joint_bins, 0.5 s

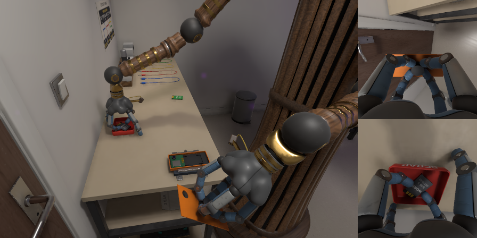R joints 45 37 -58 47 32 -71 -33, 688 -465 812, 0 0 -100, 87 49 0, 37, tips 0 -27 163, 117 0 176, 0 29 164, -115 0 177. L joints 12 -9 -8 108 18 -64 17, 634 187 964, 58 -26 -77, -77 -48 -42, 27, tips 0 23 173, 20 1 172, 2 -24 174, -26 4 174. Torso joints 630. Base. Camera 837 400 1415, -41 -72 -56, -87 49 1

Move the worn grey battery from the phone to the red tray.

128 128 128 128 128 128 128 59 128 123 130 131 128 127 128 136 130 124 128 126 128 128 128 128 128 128 128 16 128 128 128 128 128 128 128 128 128 128 128 128 128 128 128 128
